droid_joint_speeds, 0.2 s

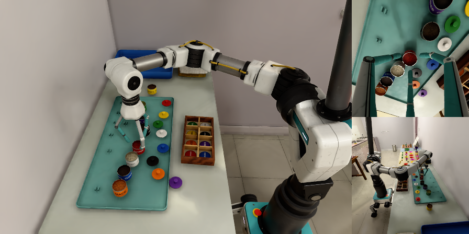R joints 107 35 -83 81 -90 99 46, 652 -127 68, 0 0 -100, -100 1 0, 61, tips 0 -37 199, 32 19 200, -32 19 199. Torso joints 168. Base. Camera 482 488 753, 2 -74 -67, -100 -3 0

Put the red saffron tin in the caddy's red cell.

[-0.06, 0.01, -0.02, 0.04, -0.05, -0.07, 0.02, 0.65, 0.000, 0.000, 0.000, 0.000, 0.000, 0.000, 0.000, 0.000, 0.000, 0.000, 0.000, 0.000, 0.00]
